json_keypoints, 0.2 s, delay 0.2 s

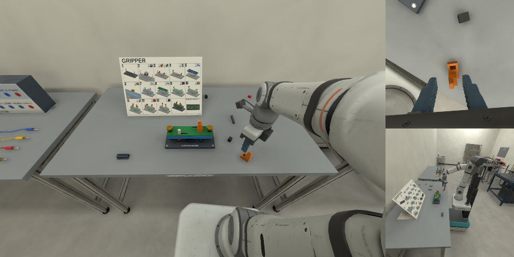R 336 -32 92, 1 0 -100, 72 -70 0, 38. Base. Camera 3 156 524, 68 6 -73, 8 -100 0
{"arm": {"points": [334.7, -32.4, 212.1, 314.7, -11.5, 92.1, 356.4, -52.1, 92.2]}, "base": [0.0, 0.0, 0.000]}

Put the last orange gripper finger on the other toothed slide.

{"arm": {"points": [328.3, -47.7, 203.8, 306.5, -29.1, 83.7, 350.2, -67.5, 83.9]}}
